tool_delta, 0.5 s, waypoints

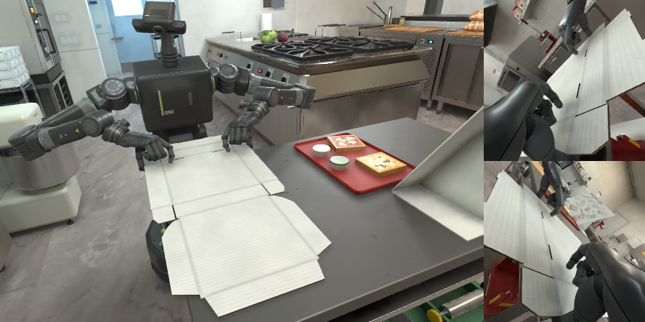R -273 420 812, 37 90 -24, 92 -39 -4, 42, tips 13 7 116, 15 84 116, 6 44 74, -10 40 66, -21 39 60. L -42 421 893, -14 90 -42, 69 39 61, 41, tips 13 -8 116, 15 -84 116, 6 -44 75, -10 -40 66, -21 -39 59. Base. Camera 1279, -3 46 89, 100 6 0

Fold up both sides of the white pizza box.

R500510492521492496496t502504500i500498500m499500500r500500501l500500501 L500490492479492504497t503497500i500502500m500500500r500500500l499500501 B500500500
